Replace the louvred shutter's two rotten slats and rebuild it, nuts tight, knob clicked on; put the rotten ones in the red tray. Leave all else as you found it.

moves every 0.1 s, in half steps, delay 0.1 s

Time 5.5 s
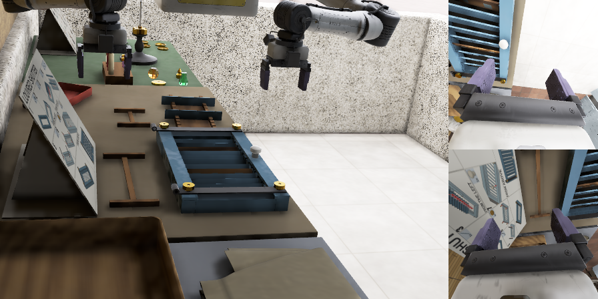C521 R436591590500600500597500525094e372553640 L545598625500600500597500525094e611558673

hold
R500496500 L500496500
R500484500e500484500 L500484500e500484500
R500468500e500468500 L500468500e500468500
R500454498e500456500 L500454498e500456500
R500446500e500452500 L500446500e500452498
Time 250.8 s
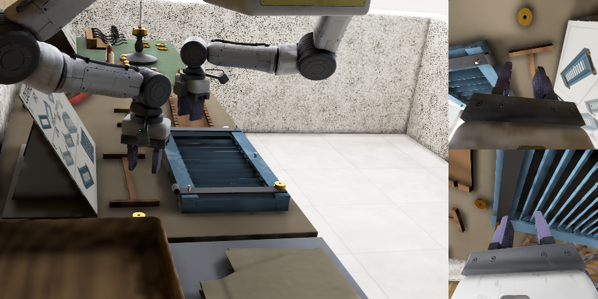C521 R484630650500600500573500432041e565576644 L466630546500600500400500506040e411555494

R444504581502422500500 L499530451500466500500
R461512554502444502500 L500548465500486500500
R478534528500470502500 L502556478e510514502
R486554518500488500500 L502550490
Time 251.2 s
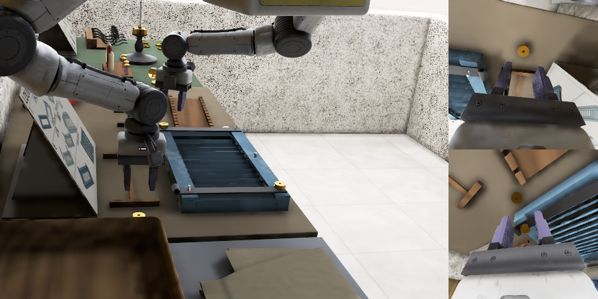C521 R471631667500600500598500481041e550566653 L466636534500600500402500479040e413551485

R490558510 L498530500
R495550505 L500512502
R502532500
hold
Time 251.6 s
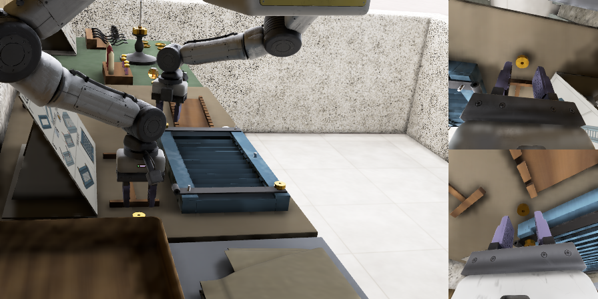C521 R469642670500600500599500487041e543566649 L466643533500600500402500479040e414554486

hold
hold
R498518498 L498516500
R496534497 L500532502
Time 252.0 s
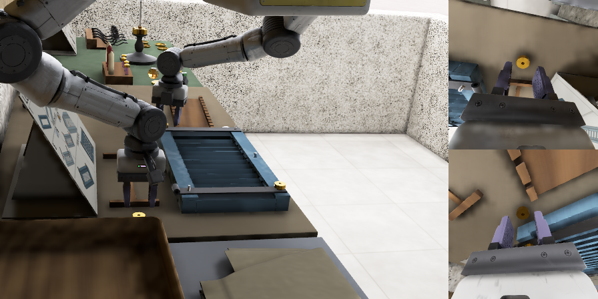C521 R469643670500600500599500487041e542567648 L466643533500600500402500479040e414554486

R496540497 L500540502
R498534500 L500534502
R500522500 L500520500
hold
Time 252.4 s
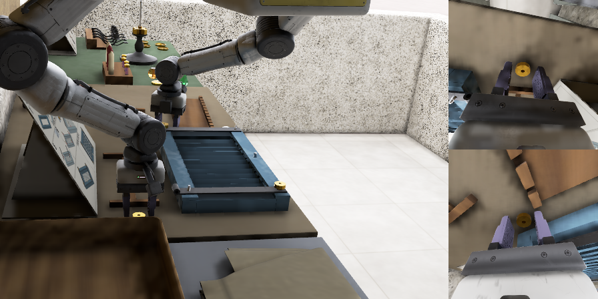C521 R469650669500600500599500487041e537567645 L466650533500600500402500479040e417557487

L500500500
R500500500500500500460 L500500500498500500460
hold
R500500500
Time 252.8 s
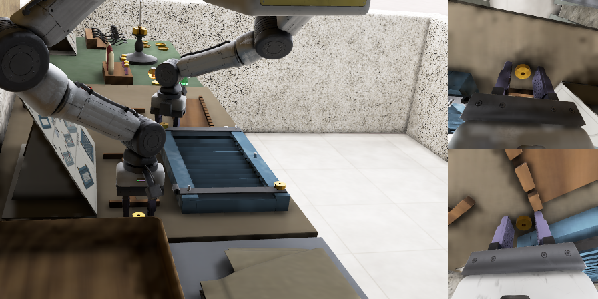C521 R469651669500600500599500486041e536567644 L466650533500600500402500479040e417558487

hold
hold
hold
hold
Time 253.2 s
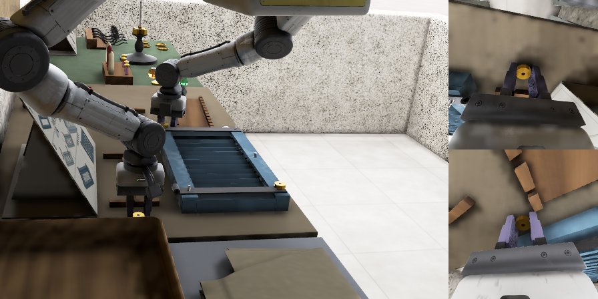C521 R469651669500600500599500486024e536567644 L466650533500600500402500479024e417558487

hold
R500474500 L500474500
R502444500 L502444502502498500500
R506410501 L507410507502494500500
R518394499500498500500 L516398513500486500500
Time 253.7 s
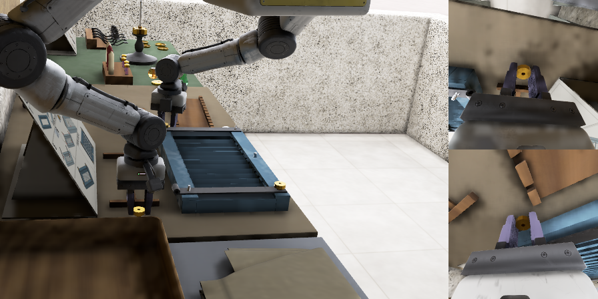C521 R469646669500600500599500487024e540567647 L466645533500600500402500479024e415555486

R562416496500486500500 L526424521500452500500e503498493
R609456492498472500500 L539464528500414500500e532530494
R643490489498464498500 L552492534500394498500
R645498489498464500500 L556498539500390498500
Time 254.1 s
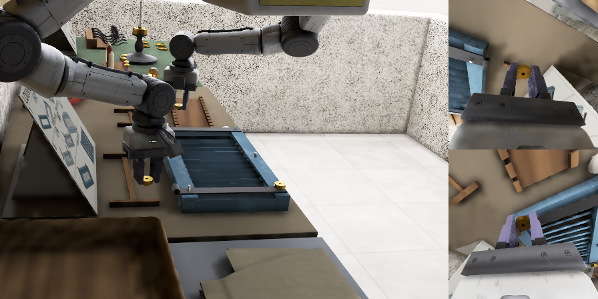C521 R480630668500600501600500496024e560566656 L470630537500600500414500449024e416554484

R637502487498464500500 L551500542500390500500
R628502490498466500500 L553500543500390500500e596562490
R605508492500472498500 L553500541500392500500e603558491
R578518495500480500500 L548500538500396500500e606548490
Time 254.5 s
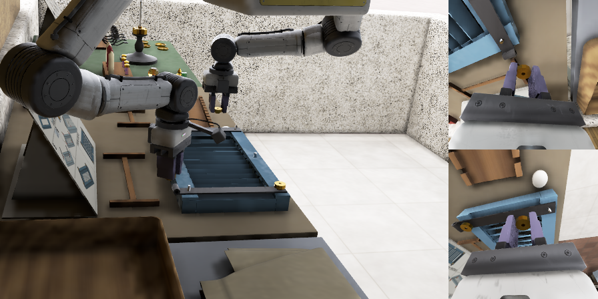C521 R508630666500600500598500521024e587564659 L482630545500600500475500403024e433567482

R544528496500488500500 L534504527500416500500e590534489
R521532498 L521508516500442502500e564520494
R504524499 L512520510500472502500
L511528508500490500500
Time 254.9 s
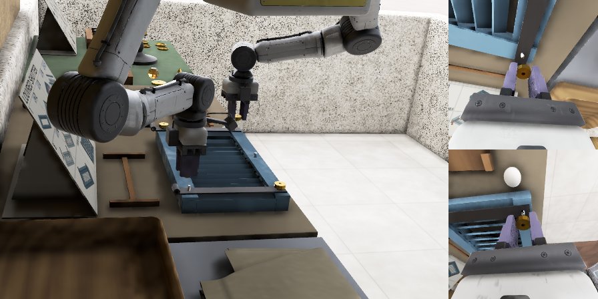C521 R520635665500600500595500531024e597562659 L490631551500600500535500406024e451575480

L507522505
L504508503
hold
hold
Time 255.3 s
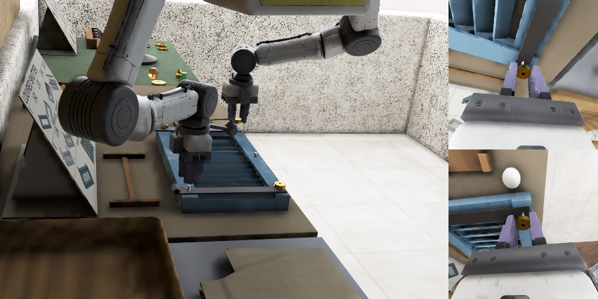C521 R520636665500600500595500531024e597563658 L491635553500600500539500408024e454576481

R500500500 L500500500
R500502500 L500504500
R498506498 L498506500
R498508498 L498508500
R500508500 L500508500
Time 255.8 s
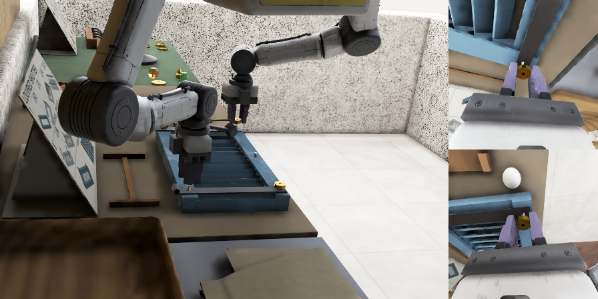C521 R520636665500600500595500530024e596563658 L491635553500600500539500408024e454576481

R500508500 L500508500
R500510500 L502508500
R500510500 L500510500
R500510500 L500510500
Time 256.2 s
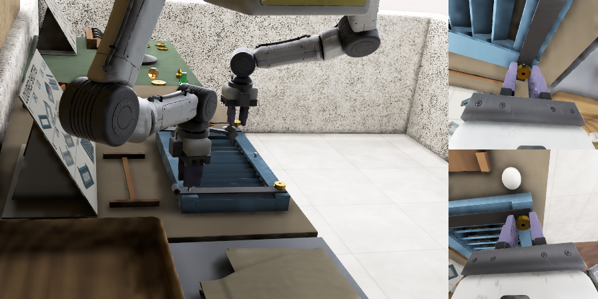C521 R520638665500600500595500530024e596564657 L491637553500600500539500408024e455576481

hold
L500502500
hold
hold
R500500500500546500500 L500500502502548500500e461500521
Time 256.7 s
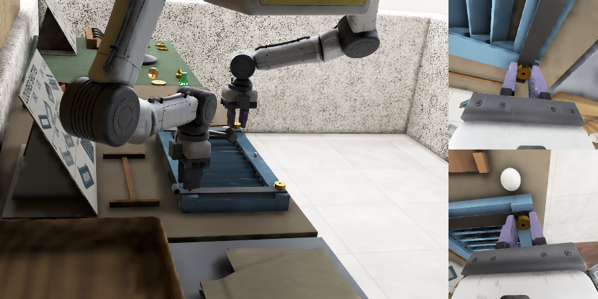C521 R520639665500600500595500530024e596564657 L491638552500600500539500408024e455576481

R500500500500594500500 L500500502502594500500
R500500500500618500500 L500500502500618500500
R500500500500620500500 L500500500500620500500e429498554
R500500500500620500500 L500500500502620500500
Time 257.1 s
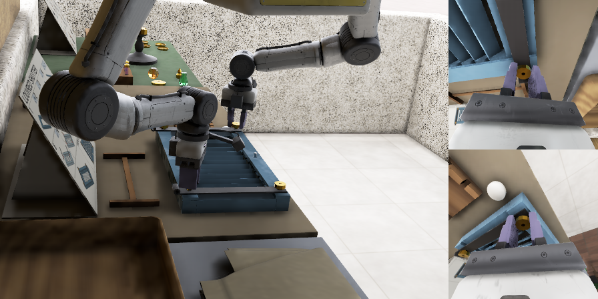C521 R520639665500600500595500469024e596568653 L491639553500600500477500403024e445577487

R500500500500618500500 L500500500500620500500e438494557
R500500500500618500500 L500500500500620500500
R500500500500620500500 L500500500500618500500
R500500500500620500500 L500500500500618500500e454492560
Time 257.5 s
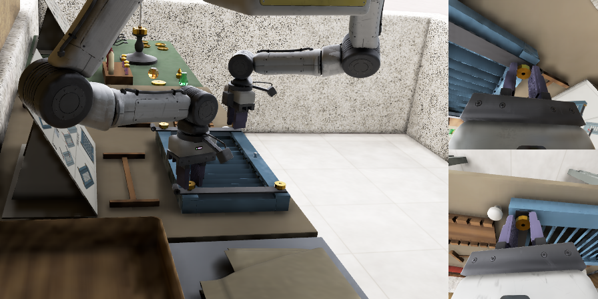C521 R520639665500600500529500404024e596576642 L491639553500600500407500463024e430575502

R500500500500618500500 L500500500500618500500
R500500500500618500500 L500500498500618500500
R500500500500620502500 L500500498500620500500e463488566
R500500500500620500500 L498500498500620500500
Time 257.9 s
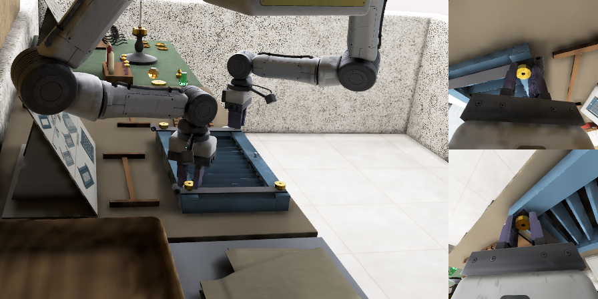C521 R520640665500600500457500410024e594581634 L491639553500600500406500534024e424574511

R500500500500618500500 L498500500500618502500
R500500500500618500500 L498500500500618502500e474484574
R500500500500618500500 L498500500500620500500
R500500500500618500500 L498500500502618500500
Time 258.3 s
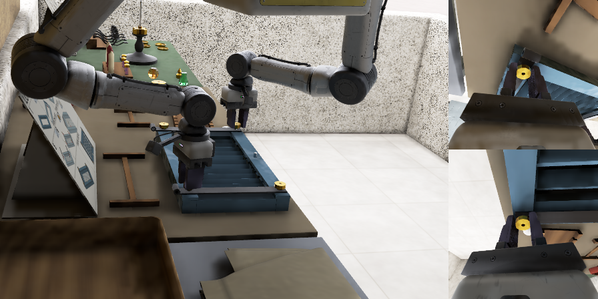C521 R520640665500600500404500472024e589587622 L491639553500600500464500593024e417571525

R500500500500618500500 L498500500502618502500e485482587
R500500500500618500500 L498500500502618502500e490482582
R500500500500620500500 L498500500502620502500e497488548
R500500500500620500500 L498500502500618502500e499496516
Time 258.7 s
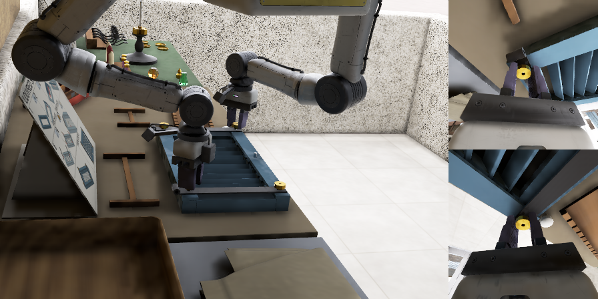C521 R520640665500600500415500553024e579591609 L491639552500600500546500589024e414567542

R500500500500618500500 L498500502500618500500e500500502
R500500500500618500500 L498500502502618500500e500502498
R498500500500618500500 L498500502502618502500e500502498
R498500500500618500500e436490463 L500500502502618500500e501502496
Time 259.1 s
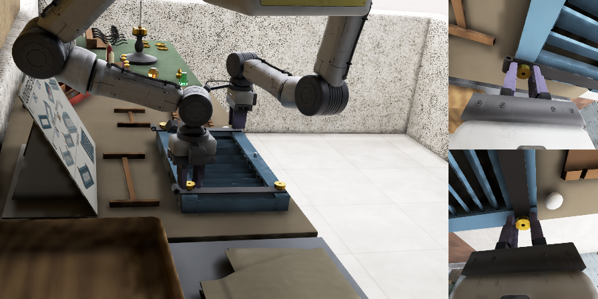C521 R520640665500600500484500599024e565592597 L491639552500600500597500525024e414567545

R498502500500610500510e463492481 L500502502500612500510e501500496
R500502500500572500509 L500502502500572502509
R500502500500528500500e500500500 L502500502502528500500
hold
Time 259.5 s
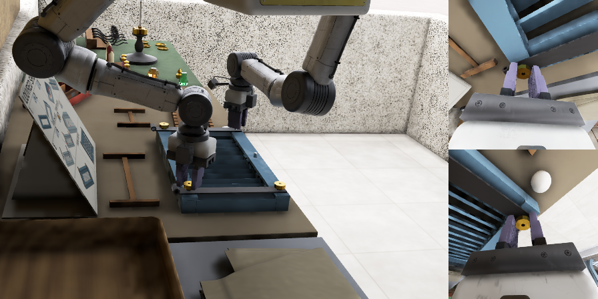C521 R520640665500600500546500589029e556591592 L491639552500600500592500462028e414566545

L502500500e502504492
Le502504492
R498498502500492500500 L500500500500492500500
R498498502500452500500 L502500502500452500500
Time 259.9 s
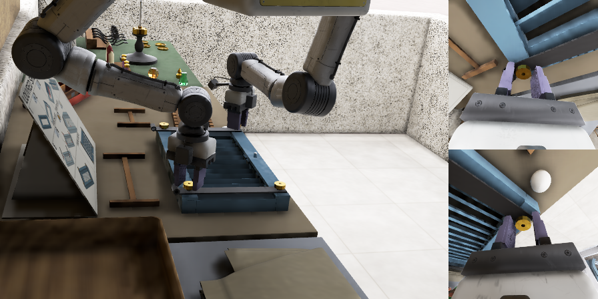C521 R520640665500600500546500589033e557591592 L491639552500600500593500462033e414567544

R500498502500410500500e559508534 L502500500500410500500
R502500498500386500500 L502500498500386500500
R502502498500382500500 L500500498500382500500
R498500500500380502500e571498556 L498500500500380500500
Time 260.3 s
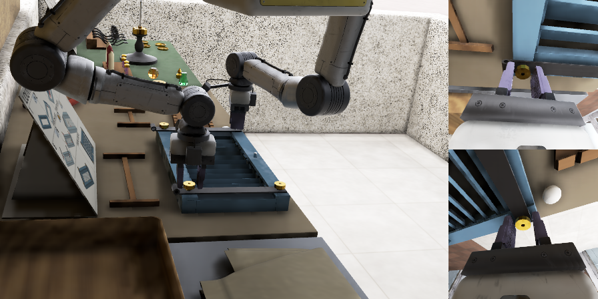C521 R520640665501600500485500599033e566592598 L491639552500600500597500524033e415570533

R500500502500380502500 L498502500500382500500
R502500500500380500500 L502502500500382500500
R500500500498382500500 L502500500502382500500
R498500500498382500500 L500500500502382500500
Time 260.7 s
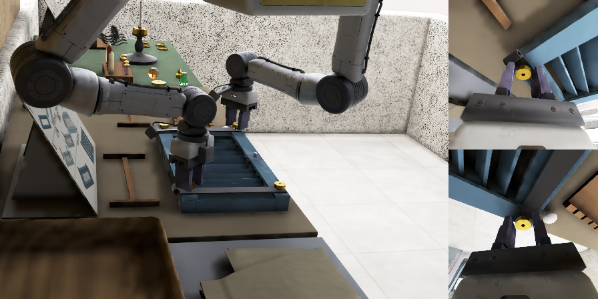C521 R520640665500600501415500553033e580591609 L491639553500600500546500589033e420573517

R500500502500382502500 L498500500500382500500
R502500500500382502500e546472570 L500500500500380500500
R500498500500382500500 L502500500500382500500
R500498500500382500500 L502500502502382500500
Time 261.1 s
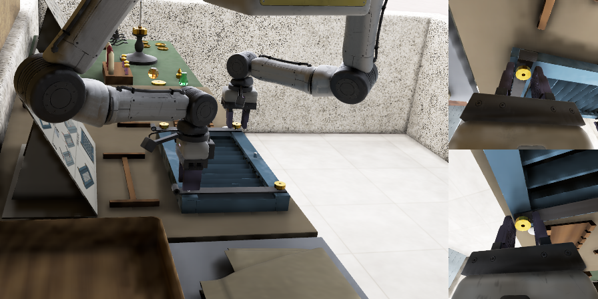C521 R520640665500600500404500473033e589587623 L491639552500600500464500593033e428575504

R498500500498382500500 L498500500502382500500e549506448
R500500500498382500500 L500500498500382500500
R500500502500382500500 L500500500500382500500
R500498502500380502500 L500500500500380500500
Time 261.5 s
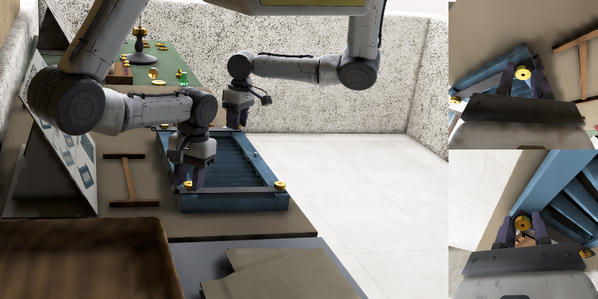C521 R520640665500600500456500410033e594580635 L491639553500600500407500536033e438576492

R500500500500380502500 L500500500500382500500
R500500500500382500500 L500500500502382500500
R500500500500382500500 L500500500502382500500e586498457
R500498500500382500500 L502500500500382500500
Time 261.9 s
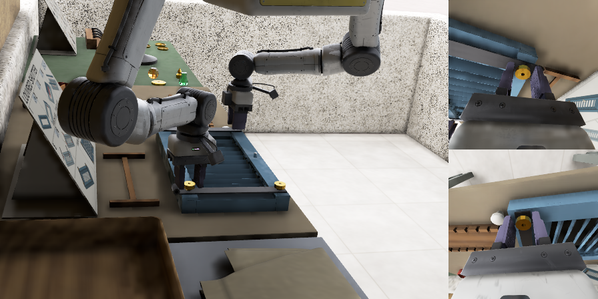C521 R520640665500600500548500412033e597572648 L491639552500600500417500445033e458576479

R500498500500380500500 L500500500500382500500
R500498500500382500500 L500500500500382500500
R500500500500382500500 L500500500500382500500e618486480
R500500500500382500500 L502500500500380500500
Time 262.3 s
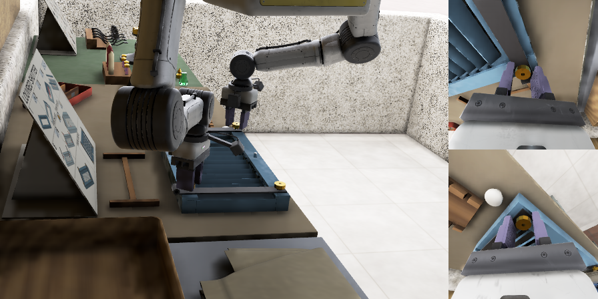C521 R520640665500600500595500468033e596567654 L491639552501600500476500403033e475575474

R500500502500388500488 L502500500500388502488e618482500
R500500500500428500500 L502500500500430502500
R500500500500472500500 L498500500502474502500
hold
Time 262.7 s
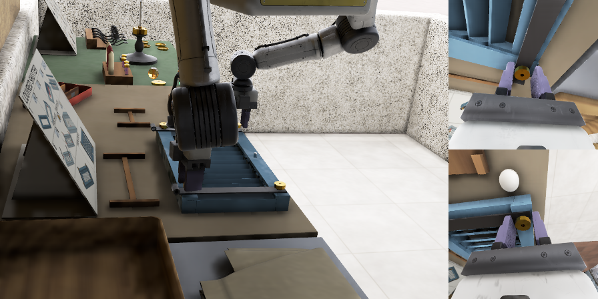C521 R520640665500600500595500530031e595561660 L491639553500600500538500408030e497572474

R498500500500500500500 L500500500500500500500
hold
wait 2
R498500500500546500500 L500500500500548500500
R498500500500594500500 L502500500500594500500
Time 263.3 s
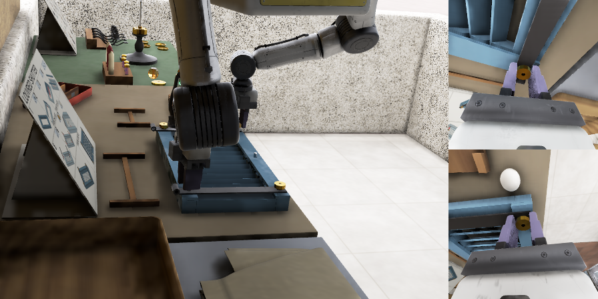C521 R520640665500600500595500530025e595561660 L491639553500600500539500408025e497572474

R498500500500618500500 L500500500500618500500e369518505
R498500500500620500500 L500500500500620500500
R498500500500620500500 L498500500500620500500
R498500500500620500500 L498500500500620500500
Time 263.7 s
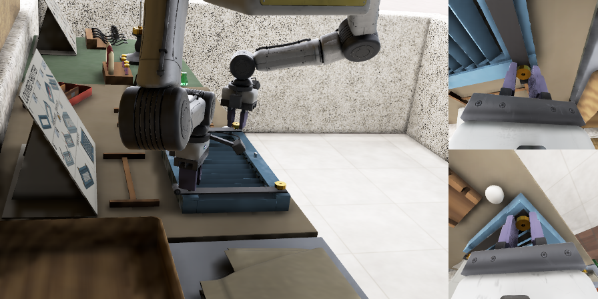C521 R520640665500600500591500459025e596567654 L491639553500600501467500406025e475575474

R498500500500620500500 L498500500498620500500
R498500500500620502500 L498500500500620502500e402504546
R498500500500618502500 L498500500500620502500
R498500500500618500500 L498500500500620502500
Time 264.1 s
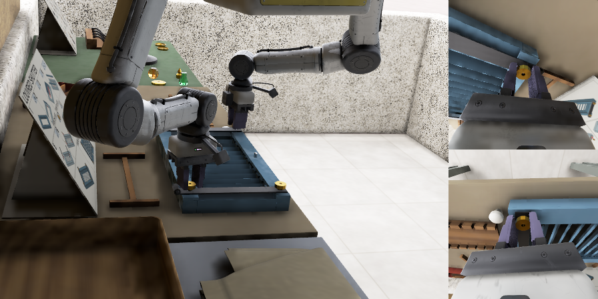C521 R520640665500600500529500404025e597573646 L491639553500600501407500462025e454577482

R498500500500618500500 L498500500500620502500
R498500500500620500500 L496500499500620502500
R498500500500620500500 L496500499500620502500
R498500500500620500500 L496500499500620502500
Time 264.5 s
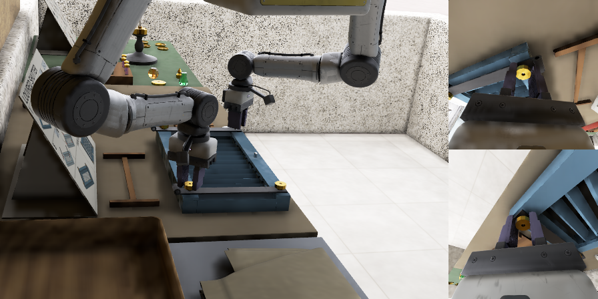C521 R520640665500600500448500414025e595580636 L492639553500600501410500544025e439576492

R498500500500618500500 L496500499500618502500
R498500502500618500500 L496500499500618502500e449492564
R498500502500620500500 L496500499500620502500
R498500502500618500500 L496500501502620502500
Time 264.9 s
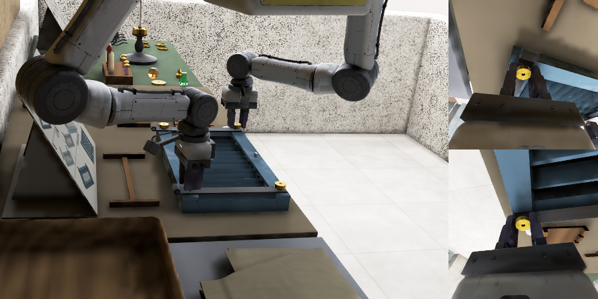C521 R520640665500600500402500482025e590586624 L492639553501600500473500596025e428575504

R498500502500618500500 L496500501502620502500
R500500502500618500500 L498500502500620502500
R500500502500620500500 L498500502500620502500
R500500502500620500500 L498500502500620500500
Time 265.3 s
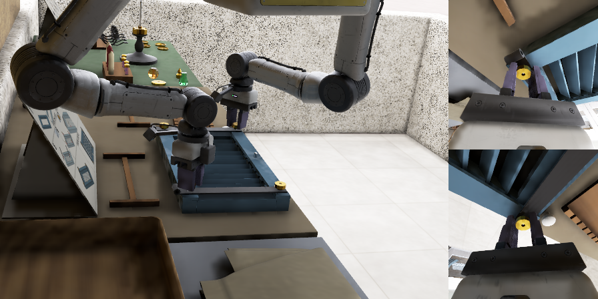C521 R520640665500600500421500562025e580591610 L492639552500600500555500584025e421573517

R500500502500618500500 L498500502500618500500
R500500500500618500500e434500449 L498500502502620502500
R500500500500618500500 L498500502502620500500
R500500500500610500510 L500500502500612500510
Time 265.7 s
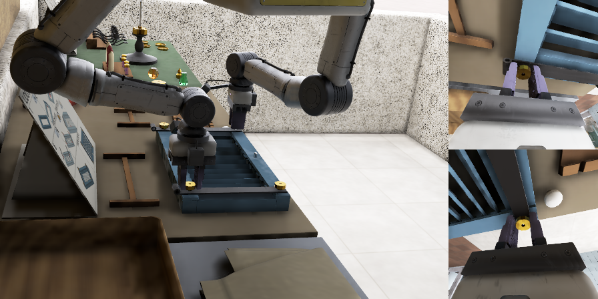C521 R520640665500600500505500600025e563592596 L491639552500600500600500504025e415569536

R500500500500572498509 L498500502500572502509
L500500502502530500500
R500500500500504500500 L500500502502506500500
hold
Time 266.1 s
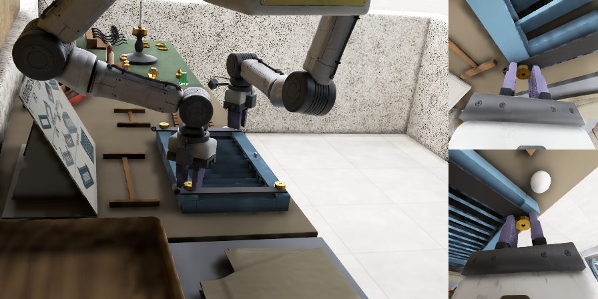C521 R520640665500600500546500589025e556591592 L491639552500600500593500463029e414567543

hold
R496498499500490500500 L497500504500492500500
R496498501500452500500e537506521 L497500504500454500500
R498500502500410500500 L499500504500410500500
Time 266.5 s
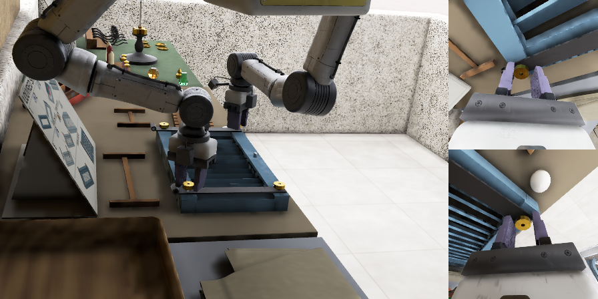C521 R520640665500600500545500590034e557591592 L491639552500600500593500464033e414567543

R504502501500386500500 L504500501500386500500
R502502498500380500500 L504500501502380500500
R500500500500380502500e572498559 L500500500502380500500
R498498500500380502500 L498500500502382500500
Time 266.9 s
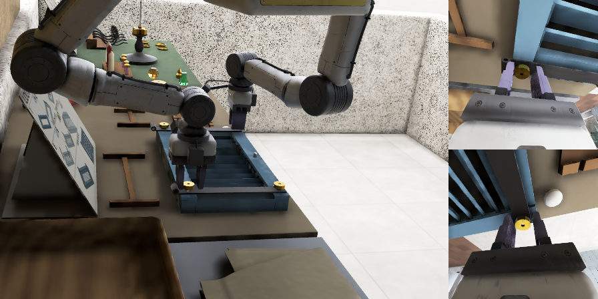C521 R520640665500600500474500597034e570592600 L491639552500600500594500534034e417571528

R502500500500382500500 L500500502500382500500e525512435
R500500500500382500500 L500500500500382500500
R500500502498382500500 L500500500500382500500
R500498502498382500500 L502500500500382500500
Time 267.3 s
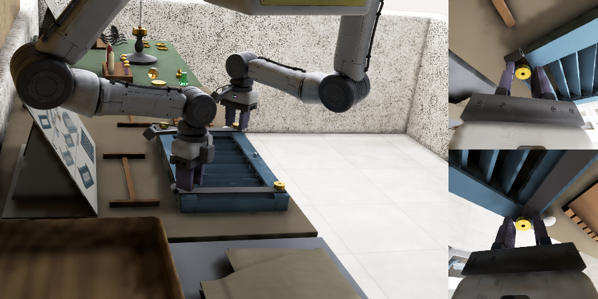C521 R520640665500600501406500535034e585589616 L491639553500600500527500596034e424574510

R500500500500382500500 L500500500502382500500
R500500500500380502500 L500500500502380500500
R500500500498382502500 L500500500500382500500
R500500500500382500500 L502500500500382500500
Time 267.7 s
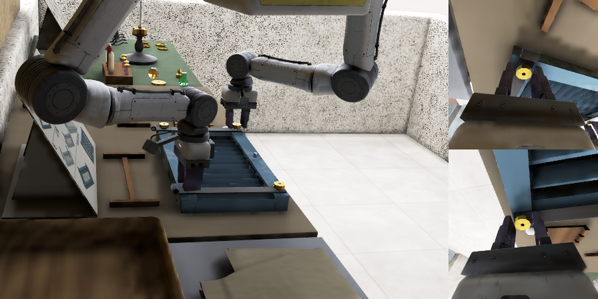C521 R520640665500600500407500462034e591585626 L491639552500600500455500589034e431575501

R500500500500382500500 L500500502500382500500e553506449
R500500498500380500500 L500500498500380500500
R500500500498382500500 L500500500502382500500
R500498502500382500500 L500500500502382500500
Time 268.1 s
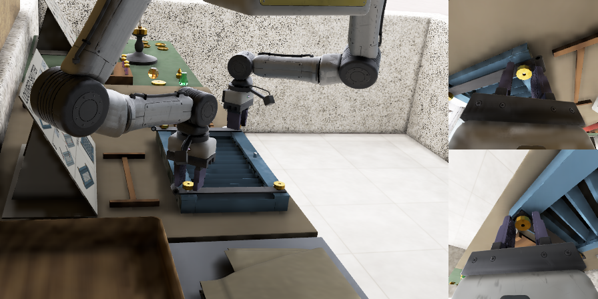C521 R520640665500600500466500406034e595579638 L491639553500600500403500525034e442577490

R500500500500382500500 L500500500500382500500
R500500500500380500500 L500500500500382500500e584498457
R500500500498382500500 L500500500500382500500
R500498500498382500500 L500500500500382500500
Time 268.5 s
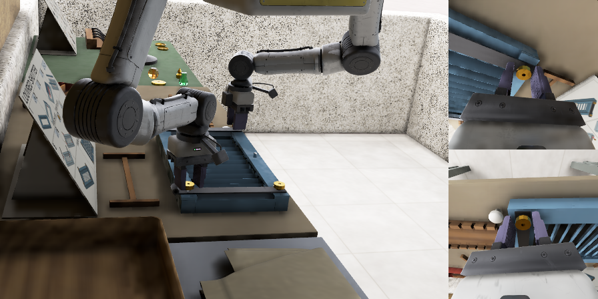C521 R520640665500600500548500412034e596572648 L491639553500600500417500444034e458577480

R500500500500382500500 L500500498500382500500
R500500500500380502500 L502500498500382500500e618488480
R500500500500382502500 L502500500500382500500
R500498502500390500488 L500498502500390502488e618482500
